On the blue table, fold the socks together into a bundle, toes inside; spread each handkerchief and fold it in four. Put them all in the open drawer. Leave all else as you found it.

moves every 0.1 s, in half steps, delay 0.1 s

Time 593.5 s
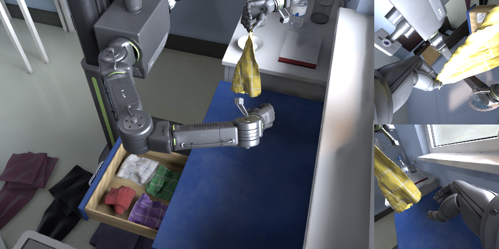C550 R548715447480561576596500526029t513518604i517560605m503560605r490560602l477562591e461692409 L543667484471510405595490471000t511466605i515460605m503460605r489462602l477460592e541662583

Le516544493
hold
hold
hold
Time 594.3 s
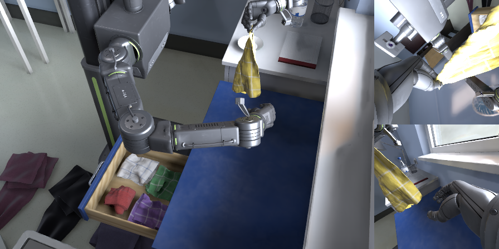C550 R549715447479561576596500527029t513518604i517560605m503560605r490560602l477562591e461692409 L544667484468509406594491467000t511466605i515460605m503461605r489462602l477460592e545671582

hold
hold
hold
hold
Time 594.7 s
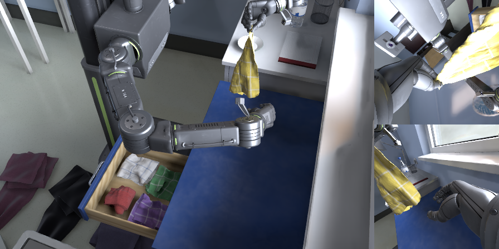C550 R548715447479561576596500527029t513518604i517560605m503560605r490560602l477562591e461692409 L544667485468509406594491467000t511466605i515460605m503461605r489462602l477460592e545671582

hold
hold
hold
hold
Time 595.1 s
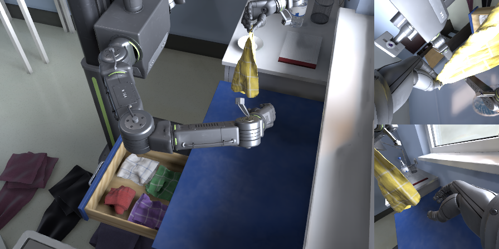C550 R548715447479561576596500527029t513518604i517560605m503560605r490560602l477562591e461692409 L544667485468509406594491467000t511466605i515460605m503461605r489462602l477460592e545671582

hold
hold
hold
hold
